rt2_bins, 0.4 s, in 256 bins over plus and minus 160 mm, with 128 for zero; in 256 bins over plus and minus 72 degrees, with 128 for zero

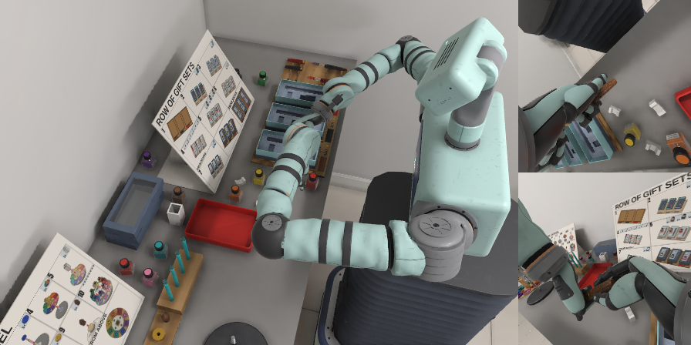R 389 -109 161, -15 90 -40, 99 12 -8, 3, tips 12 31 104, 23 48 106, 5 46 104. L 421 -59 105, 68 -8 -73, 71 36 61, 0, tips 54 -81 66, 19 -38 48, 5 -36 45. Base. Camera 278 722 1142, 16 -59 -79, -97 -26 0

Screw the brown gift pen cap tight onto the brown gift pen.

0 129 127 128 114 178 100 255 129 128 128 127 127 127 128 128 128 130 129 131 129 118 133 255 128 128 128 128 128 128 128 127 128 128 128 128
